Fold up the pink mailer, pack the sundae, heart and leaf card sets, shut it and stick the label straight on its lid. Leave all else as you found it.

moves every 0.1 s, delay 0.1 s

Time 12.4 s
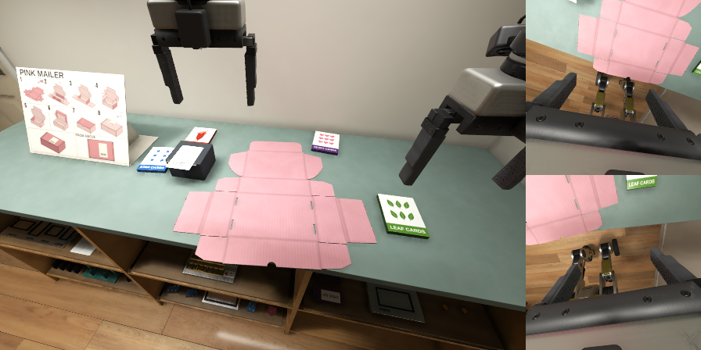C544 R562550300500600500600500496110e620506260 L479539334500600500600500496110e420495294 E503543

hold
R500500500
hold
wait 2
R497501499499501501500
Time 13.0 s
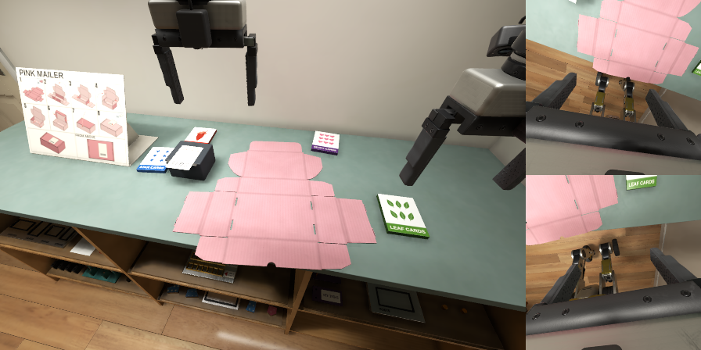C544 R562550300500600500600500496110e620507260 L479539334500600500600500496110e420495294 E503543

R493502498498503504500
R488503497497505507500
R482504496496507510500
R476504495493510513500
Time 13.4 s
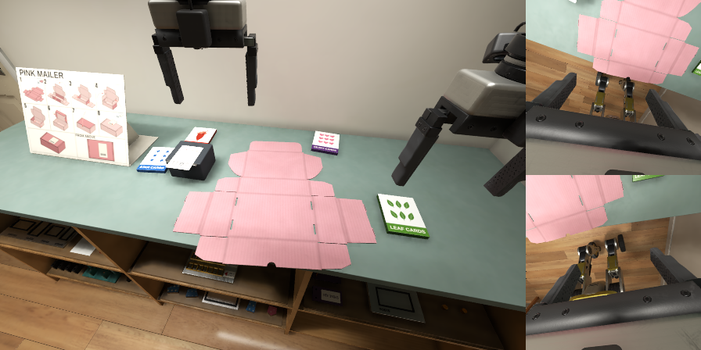C544 R558551299493600497599507491110e620507260 L479539334500600500600500496110e420495294 E503543

R470503493491513516500
R465500493488516519500e501504502
R462497493485519521500e501504501
R459492494482523522500
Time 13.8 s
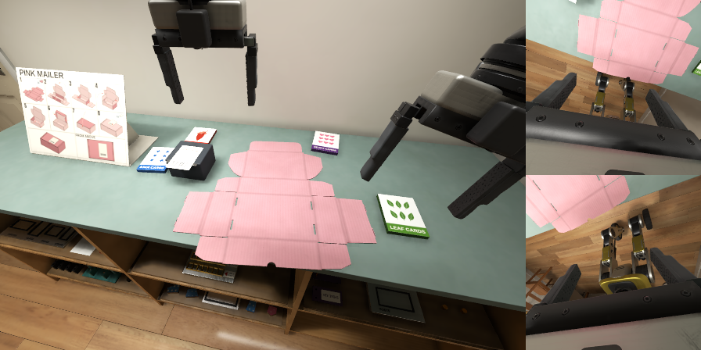C544 R544552296467593486591527468110e620509262 L479539334500600500600500496110e420495294 E503543

R456487497478526524500
R456481502474529525500
R458476508469532525500
R462472516463535526500e502510502
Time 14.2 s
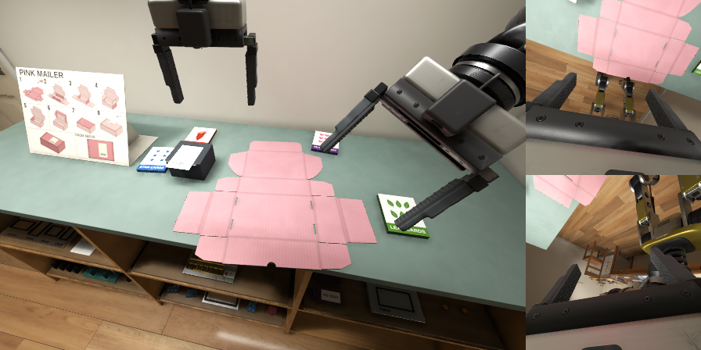C544 R524544296427564477552531420110e621514264 L479539334500600500600500496110e420495294 E503543

R468470527458537526500
R477471538453538525500
R487475548449539525500
R498483558445539526500
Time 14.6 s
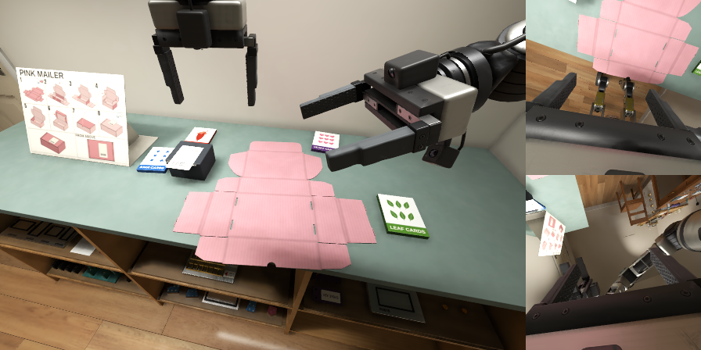C544 R513532310403523497497474404110e621519265 L479539334500600500600500496110e420495294 E503543

R509496565442540526500
R520512568439540526500
R530530566436540526500
R538547559435540526500
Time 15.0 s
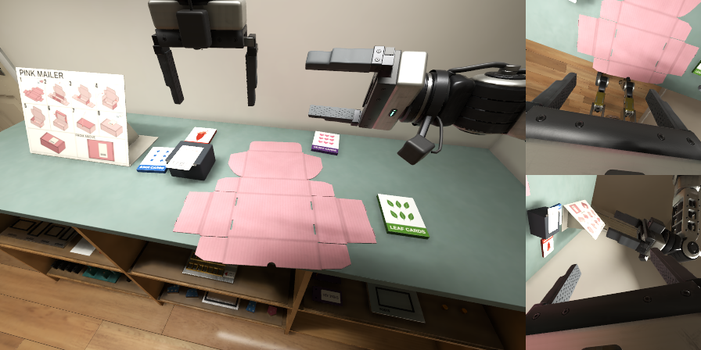C544 R519536338410506544480406473110e622525266 L479539334500600500600500496110e420495294 E503543

R544564547435540525500
R546577532436541524500
R545582515439541522500e501516500
R539580498443540519500e500517501
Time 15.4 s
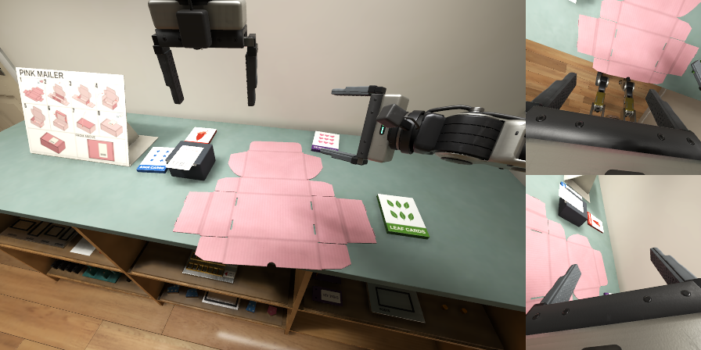C544 R538567353440538570525425562110e622530266 L479539334500600500600500496110e420495294 E503543

R531571484449538515500e499511503
R522557476455535512500e497509505
R516543473461532508500
R512532471466530505500
